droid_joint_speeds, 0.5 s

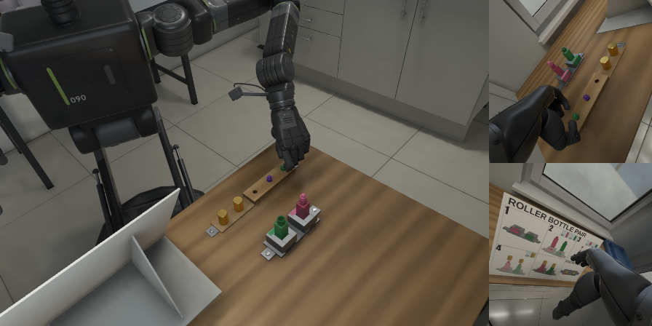R joints 122 44 -77 120 -98 98 -106, 453 -137 283, 0 0 -100, 100 0 0, 96, tips 15 -12 123, 21 106 124, 4 106 125, -13 107 122, -28 104 102. L joints 79 103 -86 135 59 -43 38, 369 379 34, 0 0 -100, -99 12 0, 12, tips 17 -28 107, 17 -66 107, 7 -44 74, -10 -40 66, -22 -39 59. Torso joints 171. Base. Camera 944 115 641, -70 20 -69, 35 93 -9

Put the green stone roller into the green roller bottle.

[0.00, 0.00, 0.00, 0.00, 0.00, 0.00, 0.00, 0.00, 0.000, 0.000, 0.000, 0.000, 0.000, 0.000, 0.000, 0.000, 0.000, 0.000, 0.000, 0.000, 0.000, 0.000, 0.000, -0.06, -0.05, -0.10, -0.04, -0.19, 0.10, 0.12, 0.87, 0.000, 0.000, 0.000, 0.000, 0.000, 0.000, 0.000, 0.000, 0.000, 0.000, 0.000, 0.000, 0.000, 0.000, 0.000, 0.000, 0.000, 0.000, 0.000]
